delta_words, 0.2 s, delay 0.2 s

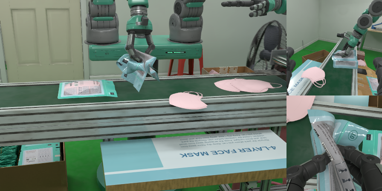R -5 301 1150, 5 94 -35, -94 -7 -32, 0, tips 0 -10 144, 12 6 146, -12 8 145. L 343 130 1229, -90 7 -43, -44 -6 90, 126, tips 0 75 145, 12 -74 147, -12 -74 147. Camera 1219, 1 36 93, 100 -2 0

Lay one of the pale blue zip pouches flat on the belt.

R right 22 down 46 away 13 tipaway 1 ccw 1 close 1t500505498i500495498m500497499 L right 0
